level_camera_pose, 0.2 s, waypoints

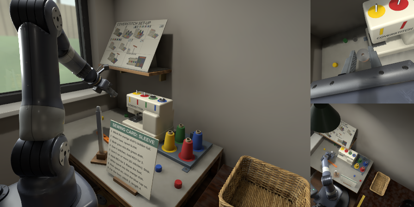R -223 276 918, 49 67 56, 77 -2 -64, 31. Base. Camera 520, 1 33 94, 100 -4 0
R444569479549567556577498436031 B500500500

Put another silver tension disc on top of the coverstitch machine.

R455562483549566558577499436027
